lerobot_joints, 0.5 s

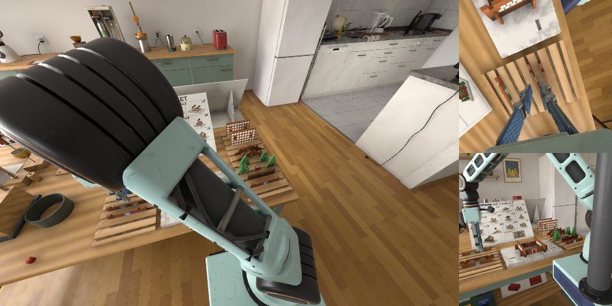R joints -67 31 -18 90 11 61 -41, 345 423 893, 0 -1 -100, -100 7 0, 20. Torso joints 250. Base. Camera -2 118 1387, 68 -15 -72, -21 -98 0
{"j1.pos": -66.5, "j2.pos": 31.1, "j3.pos": -18.4, "j4.pos": 90.1, "j5.pos": 10.6, "j6.pos": 60.9, "j7.pos": -40.7, "grip.pos": 14, "t1.pos": 249.6, "forward.pos": 0.0, "left.pos": 0.0, "turn_left.pos": 0.0}

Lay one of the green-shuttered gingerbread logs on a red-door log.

{"j1.pos": -65.5, "j2.pos": 34.5, "j3.pos": -15.8, "j4.pos": 88.1, "j5.pos": 10.1, "j6.pos": 58.9, "j7.pos": -46.3, "grip.pos": 14, "t1.pos": 249.6, "forward.pos": -0.1, "left.pos": 0.2, "turn_left.pos": 0.0}
